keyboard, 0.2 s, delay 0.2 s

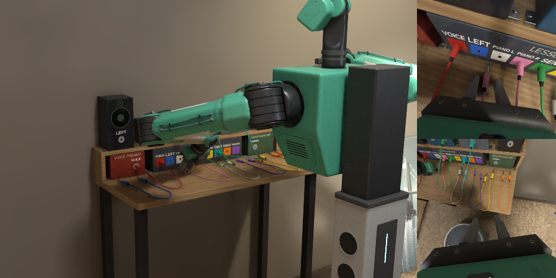R 435 350 2165, -38 88 27, 59 0 81, 37. L -90 611 2158, -42 77 49, 76 1 64, 34. Base. Camera 632, 0 22 97, 100 -1 0

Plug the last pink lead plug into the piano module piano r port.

L> f1
